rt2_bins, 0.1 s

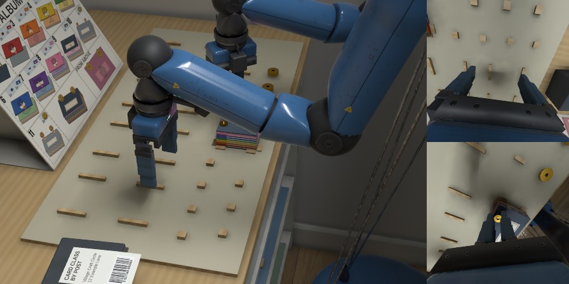R 431 -57 73, 0 0 -100, -79 -62 0, 16. L 494 226 93, 0 0 -100, 4 100 0, 94. Base. Camera 106 1167 918, 23 -76 -61, -96 -27 -2

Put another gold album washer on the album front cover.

0 128 128 126 128 128 128 217 128 128 128 128 128 128 0 128 128 128
